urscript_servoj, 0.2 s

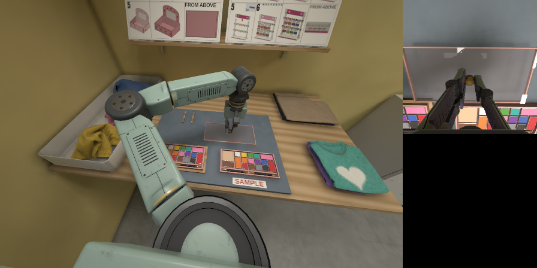R joints -48 100 84 111 79 92 115, 678 -71 872, 0 0 -100, 2 -100 0, 16. Torso joints 618. Base. Camera 233 10 1343, 64 8 -76, 13 -99 0
servoj([-0.8325, 1.7377, 1.4688, 1.9437, 1.3792, 1.6029, 2.0009])
rq_move(222)
set_torso([0.618])
set_base([0.000, 0.000, 0.0000])

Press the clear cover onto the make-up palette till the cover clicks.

servoj([-0.9854, 1.7328, 1.4375, 2.0525, 1.3639, 1.6134, 2.0416])
rq_move(254)
set_base([0.000, 0.000, -0.0002])
